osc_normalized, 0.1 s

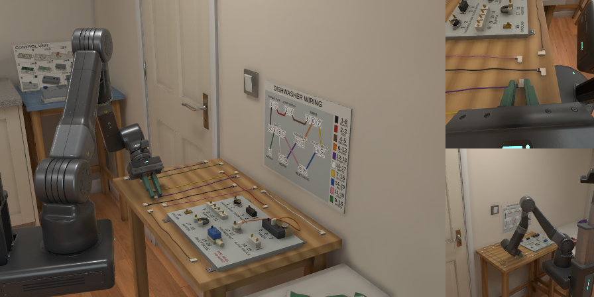R 312 250 18, 25 -69 -68, -94 -35 1, 17. Base. Camera 215 -1306 723, 19 92 -34, 98 -21 -1

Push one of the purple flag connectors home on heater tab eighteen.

[0.033, 0.008, 0.103, 0.038, 0.010, -0.006, 1.00, 0.000, 0.000, 0.000]
